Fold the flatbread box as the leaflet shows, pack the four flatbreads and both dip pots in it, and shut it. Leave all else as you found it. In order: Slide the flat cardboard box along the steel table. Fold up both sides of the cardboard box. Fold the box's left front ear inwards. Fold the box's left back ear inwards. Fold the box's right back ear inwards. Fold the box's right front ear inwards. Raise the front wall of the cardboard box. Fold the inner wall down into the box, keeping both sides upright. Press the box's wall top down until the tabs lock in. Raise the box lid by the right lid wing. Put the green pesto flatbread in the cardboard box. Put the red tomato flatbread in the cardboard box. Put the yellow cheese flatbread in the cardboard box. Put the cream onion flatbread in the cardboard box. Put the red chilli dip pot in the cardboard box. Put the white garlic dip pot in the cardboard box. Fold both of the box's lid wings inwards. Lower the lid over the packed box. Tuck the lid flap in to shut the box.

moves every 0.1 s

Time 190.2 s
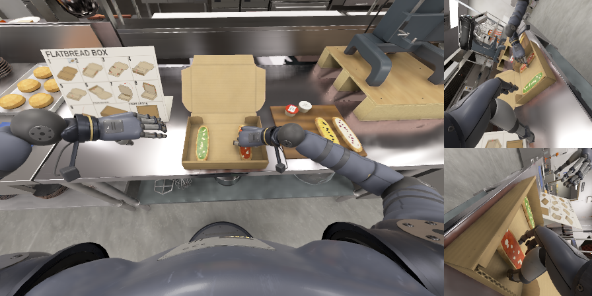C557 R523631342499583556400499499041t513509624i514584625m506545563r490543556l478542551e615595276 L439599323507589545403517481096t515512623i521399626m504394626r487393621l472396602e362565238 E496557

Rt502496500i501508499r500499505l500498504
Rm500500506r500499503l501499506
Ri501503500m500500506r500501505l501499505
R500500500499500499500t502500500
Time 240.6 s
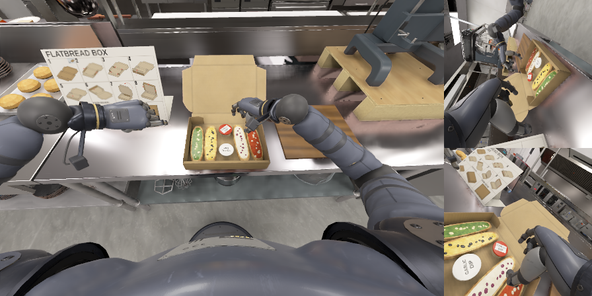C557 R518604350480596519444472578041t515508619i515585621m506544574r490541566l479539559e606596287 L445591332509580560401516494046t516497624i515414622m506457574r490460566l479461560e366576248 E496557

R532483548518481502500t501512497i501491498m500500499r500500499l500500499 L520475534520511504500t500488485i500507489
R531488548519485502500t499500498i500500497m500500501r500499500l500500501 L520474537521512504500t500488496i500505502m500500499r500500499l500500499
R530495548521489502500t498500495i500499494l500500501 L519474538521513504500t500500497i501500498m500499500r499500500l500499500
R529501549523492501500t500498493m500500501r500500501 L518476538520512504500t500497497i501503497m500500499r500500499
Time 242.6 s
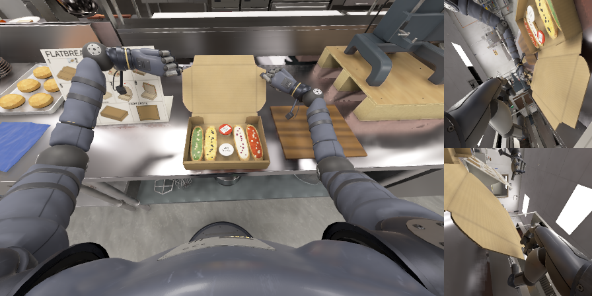C557 R550605412465539585422438496030t516516607i516578607m506544574r490540567l479539560e584605296 L456575390550527582416494554030t516484607i516421608m506456574r490460566l478461560e400586294 E496557

hold
R499505503 L499500500500500500500
R497509507
R494509508 L500500500
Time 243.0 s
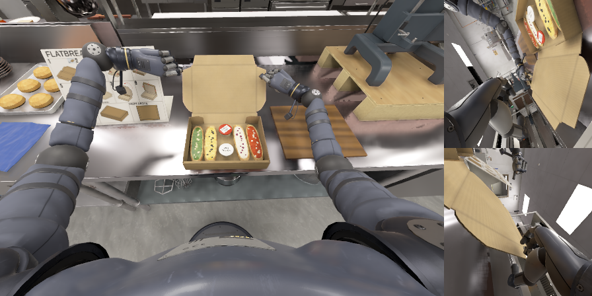C557 R550607413465539585422438496030t516516607i516578607m506544574r490540567l479539560e582604298 L456575390550527582416494554030t516484607i516421608m506456574r490460566l478461560e400586294 E496557

R492508506
R488505502499501499500
R484500500498502497500
R483498499498503496500
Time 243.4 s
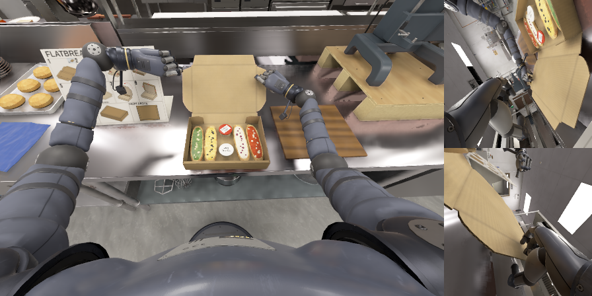C557 R545609415467541585421439498030t516516607i516578607m506544574r490540567l479539560e579604298 L456575390550527582416494554030t516484607i516421608m506456574r490460566l478461560e400586294 E496557

R485498499499502497500
R491495497501501498500
R497490496504499498500
R500483493508497498500
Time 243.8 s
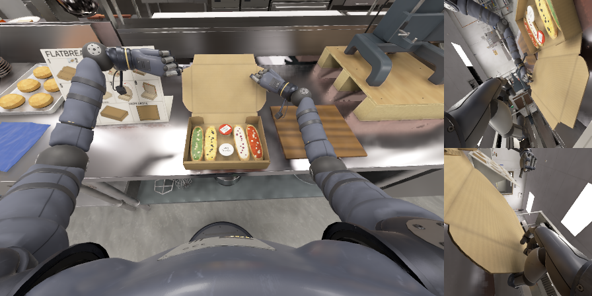C557 R541606414470541586418443498030t516516607i516578607m506544574r490540567l479539560e580606297 L456575390550527582416494554030t516484607i516421608m506456574r490460566l478461560e400586293 E496557

R500477491510496498500
R500475490511496498500
R500475490511496498500
R500476488512496497500e507501496
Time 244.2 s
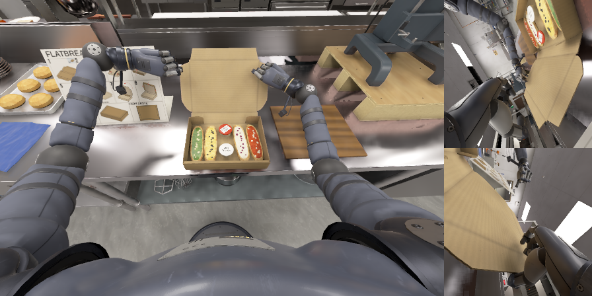C557 R540596410466528590417447485030t516516607i516578607m506544574r490540567l479539560e581607295 L456575390550527582416494554030t516484607i516421608m506456574r490460566l478461560e400586294 E496557

R500477486512496497500
R500478484512496497500t501500500
R500478483512497496500
R500478480512497496500
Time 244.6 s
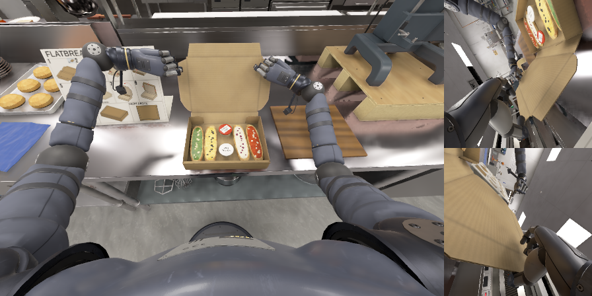C557 R540585403462513592415456471030t516516607i516578607m506544574r490540567l479539560e584608292 L456575390550527582416494554030t516484607i516421608m506456574r490460566l478461560e400586294 E496557

R500479479512497496500
R500483482510497497500
R500488486507498498500t499500500
R500494493504499499500
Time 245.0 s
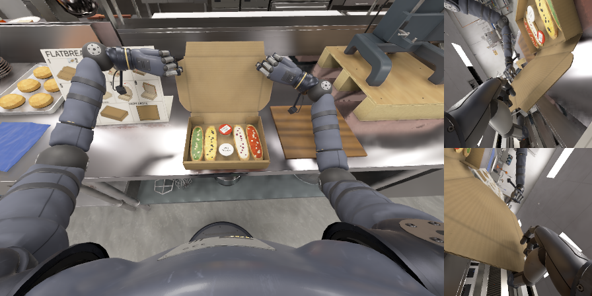C557 R540578396459502591415464462030t517515607i516578607m506544574r490540567l479539560e586610289 L456575390550527582416494554030t516484607i516421608m506456574r490460566l478461560e400586294 E496557

R500498498
hold
hold
L501502506499500500500
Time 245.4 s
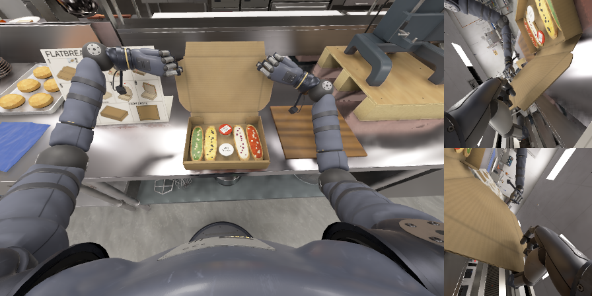C557 R540577395458500591415465461030t516515607i516578607m506544574r490540567l479539560e586610288 L456575390550527582416494554030t516484607i516421608m506456574r490460566l478461560e400586294 E496557

L502504512
L505505512498500500500
L508506510
L511506504499498500500
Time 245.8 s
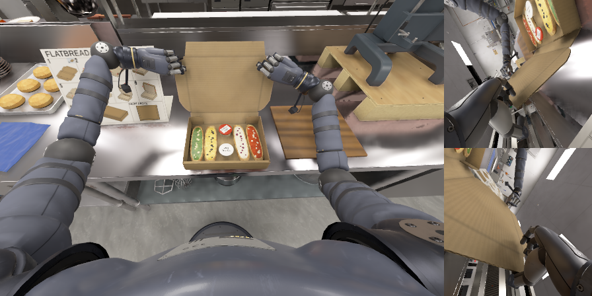C557 R540577395458500591415465461030t516515607i516578607m506544574r490540567l479539560e586610288 L458577395550529581416496554030t516484607i516421608m506456574r490460566l478461560e404584297 E496557

L515507499500497501500
L515508496501496502500
R500499500499501499500 L512506495502494502500
R499499500495506495500 L507504495504490503500e488508487
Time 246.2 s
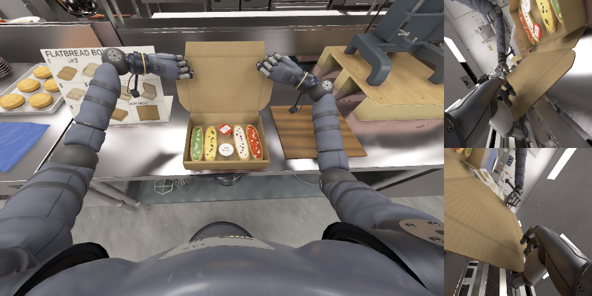C557 R540577395460503592413466463030t516515607i516578607m506544574r490540567l479539560e586610288 L464581394542529586412492546030t516484607i516421608m506456574r490460566l478461560e404588295 E496557

R498499499491511491500 L504500495506485505500e484506485
R497498496488515488500 L503498493506482506500
R496498495486516487500 L503498493505480506500
R496498495486515487500 L503497494502481504500
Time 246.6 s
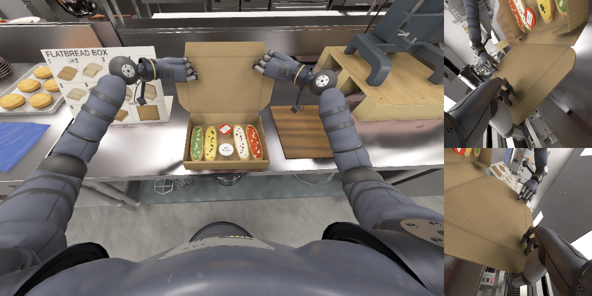C557 R540577394480523595404477486031t517515608i516578607m506544574r490540567l479539560e598604287 L464580392518525595404482523031t516485608i516422607m506456574r490460566l478461560e397590290 E496557

R496498495486512488500i500501501 L504497494499483501500
R496499494487511489500 L505496494496483499500t499499499
R495500493487511490500 L506496494495483498500
R494500493488510490500t497503498i499502503 L508496495494483498500t499498498i499498502
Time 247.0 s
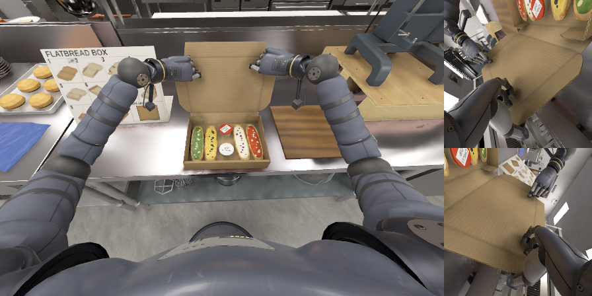C557 R539578391503544590400493507032t517513609i516576606m506544574r490540567l479539560e601597292 L465579389492531595402483497031t516487608i517424606m506456574r490460566l478461560e399591290 E496557

R493500493488510491500 L508496495493483497500t499497498
R491500494490509493500t497504497i499504503 L509495495493486495500i499496503
R490499494492507494500t498505497 L510496495494489495500t499496497
R489499492495501496500t498505496i499505502 L511497493493497495500i499496502
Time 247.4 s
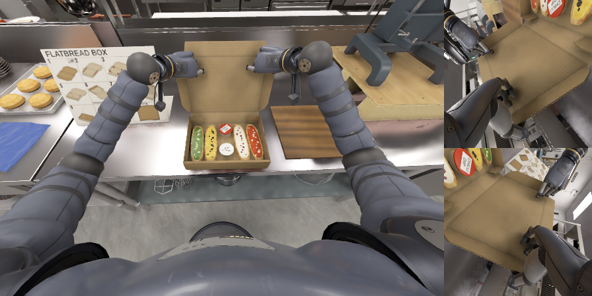C557 R538578388517553583402504517031t515514608i516578608m506544574r490540567l479539560e597593297 L467578387478540589402488481032t516486608i516422608m506456574r490460566l478461560e406593293 E496557

R488498491498493499500i499505502 L512497492492505494500t499496497
R488498490500488502500t499504497 L511497491492510492500t499496497i500499500
R490497490501486504500t499503497i500499499 L510496491492512490500i500501499
R492497490502486508500i501497498 L508497492494512488500i500502499
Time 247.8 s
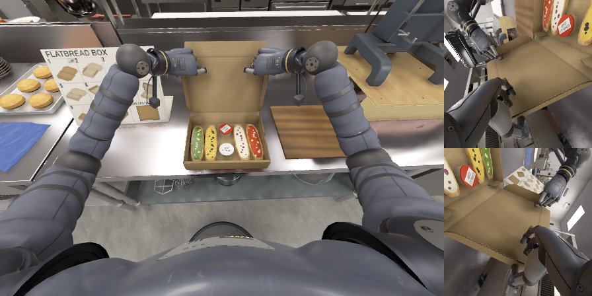C557 R534577385503553585400502502031t515516607i515581609m506544574r490540567l479539560e599593296 L470577384494551586400498495031t516484607i516420609m506456574r490460566l478461560e404591293 E496557

R495497490503488512500t499503497 L505497492498511486500
R496498490503490515500 L503498490502510484500
R496497489504490517500e499519483 L502498489504510483500
R497497489504490518500t500502498 L502498489506510483500
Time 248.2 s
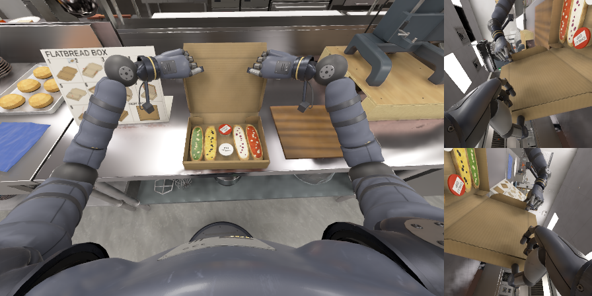C557 R533576381476545586404478484030t515516607i516578607m506544574r490540567l479539560e602598289 L471575380521546586403523512030t516484607i516421608m506456574r490460566l478461560e401596287 E496557

R497498490504491517500 L502499491506509484500e505522484
R497499492503493514500 L503500493505507487500t499499498
R498500495502495510500 L503500495503505491500t500499499
R497500497501497506500t501501498 L503500498502503495500
